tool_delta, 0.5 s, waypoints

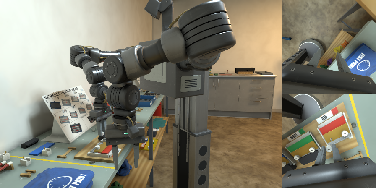R -204 364 931, 0 100 0, -48 0 -88, 21. L -52 316 545, 0 100 0, -99 0 -12, 48. Base. Camera 461, 0 18 98, 100 2 0

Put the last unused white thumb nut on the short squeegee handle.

R508510526499500486492 L500500500499500501500 B500500500
